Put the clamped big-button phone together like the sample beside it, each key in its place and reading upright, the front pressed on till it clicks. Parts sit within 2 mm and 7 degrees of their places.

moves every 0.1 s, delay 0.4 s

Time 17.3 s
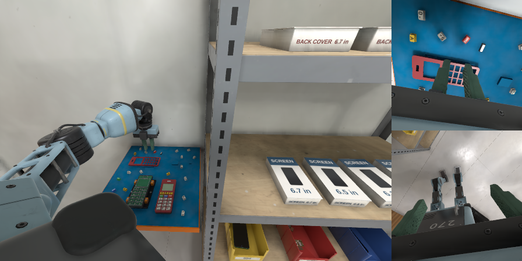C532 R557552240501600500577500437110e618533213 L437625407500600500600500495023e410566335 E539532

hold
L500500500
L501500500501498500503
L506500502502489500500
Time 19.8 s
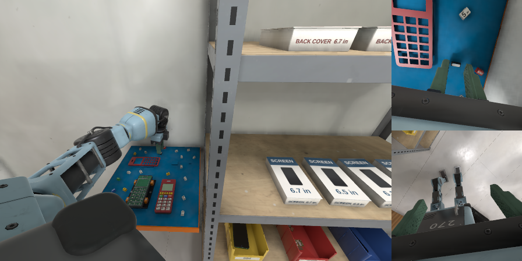C532 R557552240501600500577500437110e618533214 L453632414498600502515498599026e430571340 E539532

hold
hold
L500505500
L500510500
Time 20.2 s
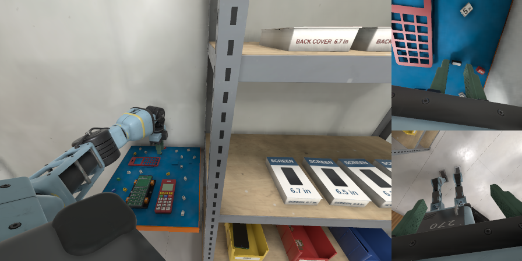C532 R557552240501600500577500437110e618533213 L453633414500600502516498599026e430572340 E539532

L500509500
L500506500
L500503500
hold
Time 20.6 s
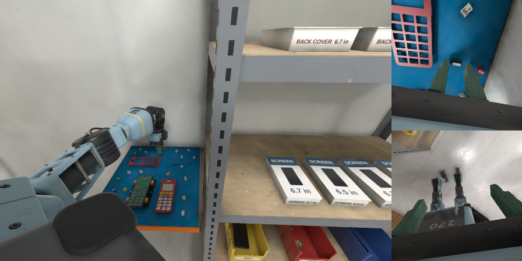C532 R557552240501600500577500437110e618533214 L453634414500600502516498599026e431572340 E539532

hold
L500500500500500500489
hold
hold
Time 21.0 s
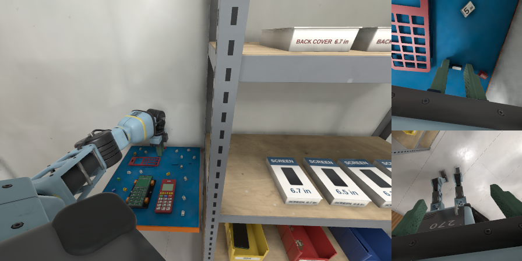C532 R557552240501600500577500437110e618533213 L454637414500600502516498599026e431573340 E539532

L500500500500500500496
L500498500
L500492500
L499484499500498500500
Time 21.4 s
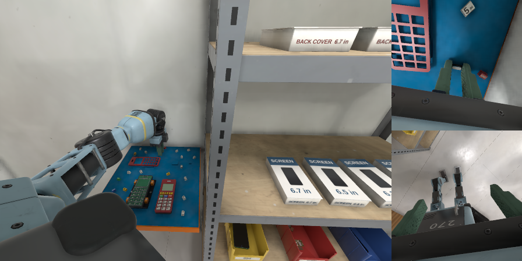C532 R557552240501600500577500437110e618533213 L454637414500600502516498599017e431573340 E539532

L498479491500490500500
L497478481500480500500
L495487471500470499500
L494496465500464499500
L494500461499461499500
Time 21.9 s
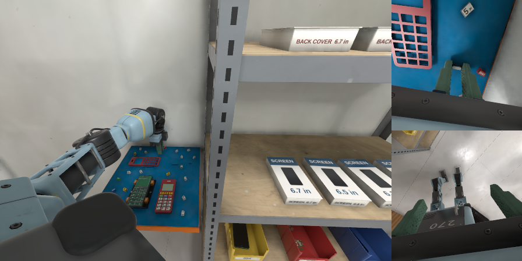C532 R557552240501600500577500437110e618533213 L453632413500600502513498599017e426571339 E539532

L494500460499459499500
L493501460499458499500
L493501459500457499500
L493501459499456499500
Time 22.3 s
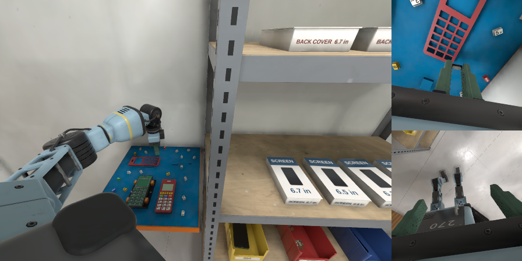C532 R557552240501600500577500437110e618533213 L451627400500600503466497594017e408570333 E539532

L494500459499456499500
L495500464499462500500
L496501472499471500500
L497501484500482500500
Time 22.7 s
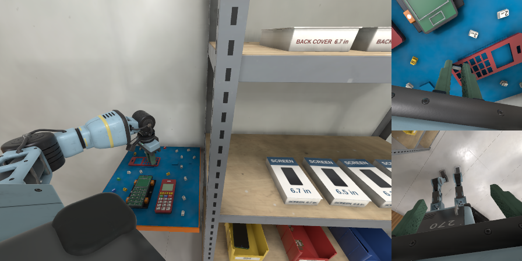C532 R557552240501600500577500437110e618533213 L448628382499600503417498556017e394563325 E539532

L498500494500493500500
hold
hold
hold
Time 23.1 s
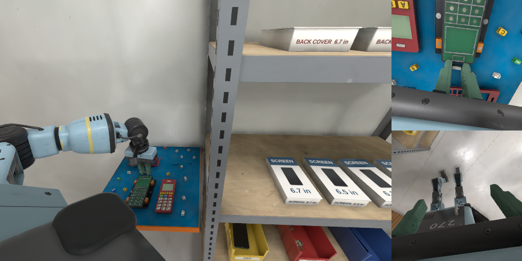C532 R557552240501600500577500437110e618533214 L446628368499600502400498508017e388556320 E539532

L500504501
L500507501
L500507501
L500505501
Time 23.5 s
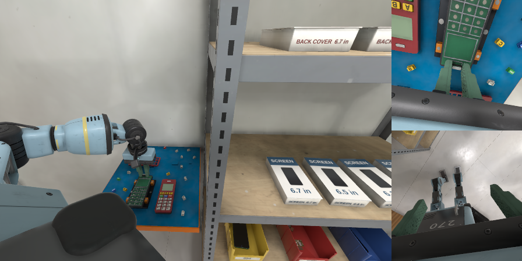C532 R557552240501600500577500437110e618533213 L446628367499600502400499505017e388556320 E539532

hold
hold
hold
L500500500500500500510
